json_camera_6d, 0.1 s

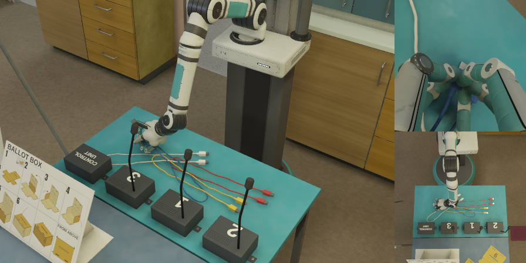R -218 38 1928, -55 31 77, 74 -23 63, 11, tips 0 -13 140, 6 -3 136, 7 9 138, -4 15 140, -13 -11 141. Base. Camera 2053, -1 -78 -63
{"arm": {"position": [-0.218, 0.038, 1.928], "rotation": [-0.377, -0.921, 0.101, 0.742, -0.235, 0.628], "gripper": 0.011, "thumb": [0.000, -0.013, 0.140], "index": [0.006, -0.003, 0.136], "middle": [0.007, 0.009, 0.138], "ring": [-0.004, 0.015, 0.140], "little": [-0.013, -0.011, 0.141]}, "base": [0.000, 0.000, 0.000]}

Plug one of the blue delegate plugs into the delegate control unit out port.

{"arm": {"position": [-0.218, 0.027, 1.920], "rotation": [-0.377, -0.921, 0.101, 0.742, -0.235, 0.628], "gripper": 0.000, "thumb": [0.000, -0.009, 0.137], "index": [0.001, -0.001, 0.133], "middle": [0.001, 0.001, 0.133], "ring": [-0.001, 0.000, 0.131], "little": [-0.001, 0.001, 0.132]}, "base": [0.000, 0.000, 0.000]}
